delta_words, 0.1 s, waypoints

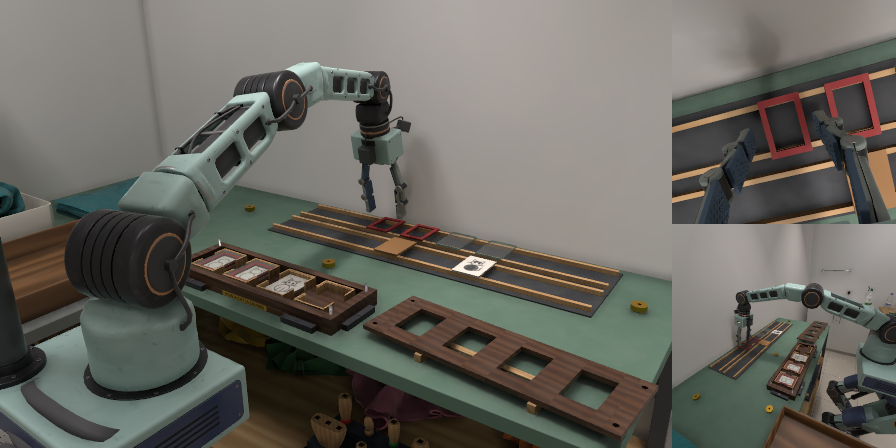R 99 449 1320, 13 98 17, 79 1 -61, 70. Base. Camera 512, -1 35 94, 100 3 0

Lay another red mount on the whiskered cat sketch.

R down 25 away 2 tipaway 0 B500500500
